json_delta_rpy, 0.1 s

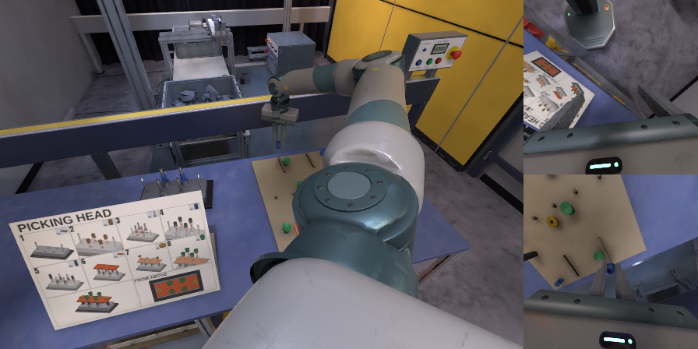R 398 -812 111, 0 -7 -100, 99 12 0, 18. L 498 154 367, 0 0 -100, 0 100 0, 128. Base. Head -62 45. Camera 93 -75 722, 33 -63 -70, -89 -46 0

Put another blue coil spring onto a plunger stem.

{"right": {"position": {"x": 2.0, "y": 3.2, "z": 0.8}, "rotation": {"roll": -0.2, "pitch": -0.1, "yaw": 0.3}, "grip": 0.00}}
